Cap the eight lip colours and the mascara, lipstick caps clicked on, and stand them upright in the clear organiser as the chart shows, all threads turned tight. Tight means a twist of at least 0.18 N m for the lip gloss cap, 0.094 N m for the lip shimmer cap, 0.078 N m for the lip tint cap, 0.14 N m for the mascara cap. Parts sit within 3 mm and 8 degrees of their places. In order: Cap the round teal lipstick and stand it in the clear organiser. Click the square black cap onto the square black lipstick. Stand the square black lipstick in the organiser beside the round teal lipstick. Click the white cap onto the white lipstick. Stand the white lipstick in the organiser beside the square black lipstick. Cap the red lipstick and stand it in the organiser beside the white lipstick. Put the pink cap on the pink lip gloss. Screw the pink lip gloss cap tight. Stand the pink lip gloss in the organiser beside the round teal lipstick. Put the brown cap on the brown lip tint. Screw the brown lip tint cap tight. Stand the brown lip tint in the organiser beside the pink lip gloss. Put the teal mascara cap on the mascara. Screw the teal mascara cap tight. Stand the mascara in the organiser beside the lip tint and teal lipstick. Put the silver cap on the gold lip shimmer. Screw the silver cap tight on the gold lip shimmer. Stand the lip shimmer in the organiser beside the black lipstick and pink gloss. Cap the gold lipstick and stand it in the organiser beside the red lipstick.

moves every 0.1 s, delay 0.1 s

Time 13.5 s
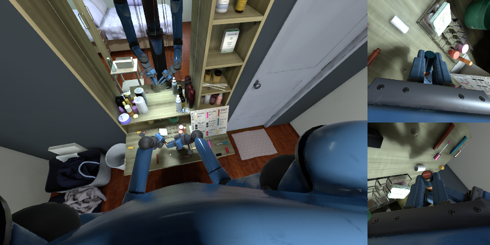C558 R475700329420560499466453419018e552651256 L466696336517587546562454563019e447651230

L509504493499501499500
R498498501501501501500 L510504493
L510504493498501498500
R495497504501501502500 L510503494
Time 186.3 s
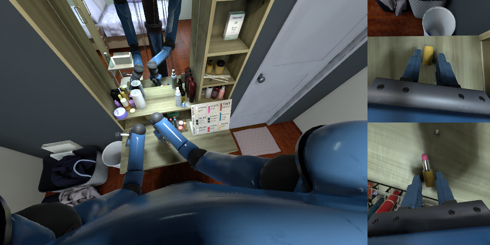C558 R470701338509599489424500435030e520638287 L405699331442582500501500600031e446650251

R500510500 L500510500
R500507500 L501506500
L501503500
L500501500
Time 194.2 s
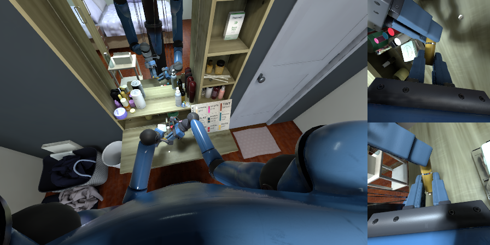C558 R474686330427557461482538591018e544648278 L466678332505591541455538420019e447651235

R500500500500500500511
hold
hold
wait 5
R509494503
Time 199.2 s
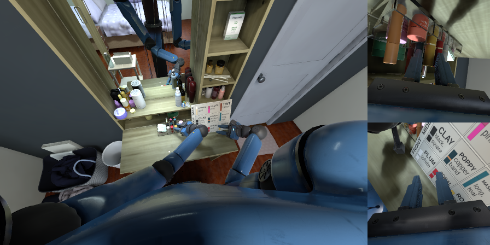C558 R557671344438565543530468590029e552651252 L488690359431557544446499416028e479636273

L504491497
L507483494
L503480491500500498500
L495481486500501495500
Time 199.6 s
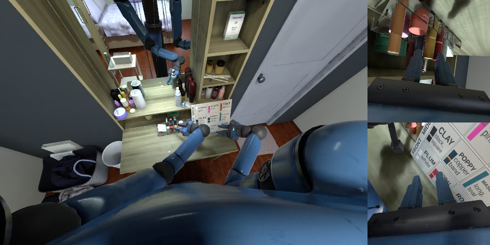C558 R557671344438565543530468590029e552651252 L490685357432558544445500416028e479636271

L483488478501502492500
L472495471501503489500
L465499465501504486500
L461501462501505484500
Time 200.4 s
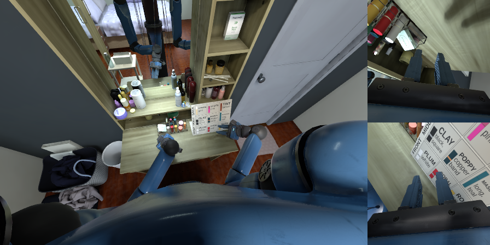C558 R557671344438565543530468590029e553651253 L463681329466578552440525424028e447651233

L465500465501504486500
L471500471501504488500
L479500478501502491500
R500500500 L486500485501501495500
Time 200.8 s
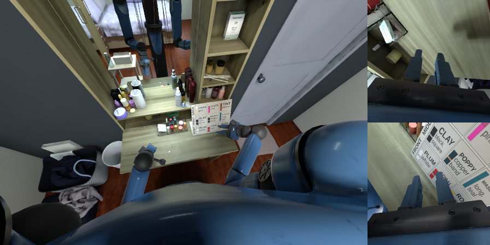C558 R557671344438565544530468590029e553651253 L449681314486583555443539428028e441647207

L492500493500501498500
L497500499500500499500
hold
hold
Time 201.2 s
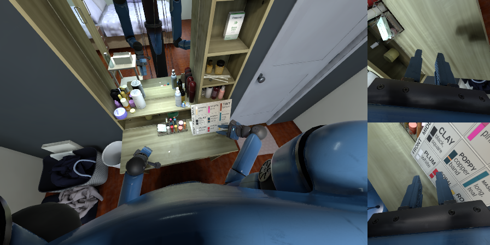C558 R557671344438565543530468590029e552651252 L446681311490583556444541429028e443645200

hold
hold
hold
hold
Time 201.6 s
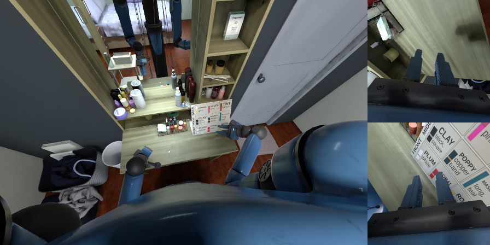C558 R557671344438565543530468590029e552651252 L446681311490583556444541428028e443645200

hold
hold
hold
hold
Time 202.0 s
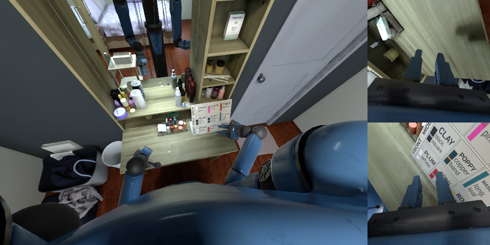C558 R557671344438565543530468590029e552651252 L446681311490583555444541428028e443645200

done
